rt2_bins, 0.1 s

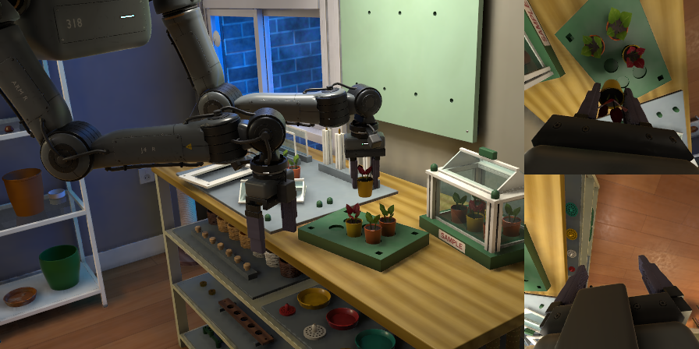R 463 22 176, 0 0 -100, 0 -100 0, 94. L 446 436 144, 0 0 -100, -85 -53 0, 40. Base. Camera 1068 -785 643, -58 75 -32, 80 59 -7

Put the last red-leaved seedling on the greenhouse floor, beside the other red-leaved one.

0 128 128 128 128 128 128 0 130 126 116 128 128 128 157 128 128 128
